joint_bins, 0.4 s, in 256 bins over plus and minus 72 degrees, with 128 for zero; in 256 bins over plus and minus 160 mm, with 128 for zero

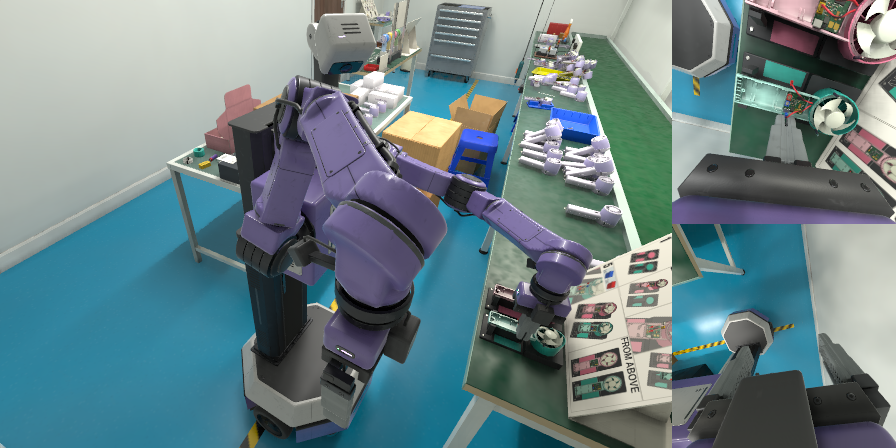R joints 170 -15 -49 94 53 -110 -13, 368 -441 344, 0 0 -100, 0 -100 0, 94. L joints 83 4 108 57 35 121 109, 595 -9 65, 1 -5 -100, 99 17 1, 2. Torso joints 579. Base. Camera 433 -645 720, -37 70 -61, 87 50 5

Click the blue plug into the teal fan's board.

128 128 128 128 128 128 128 255 127 130 129 130 129 127 127 0 128 128 128 128
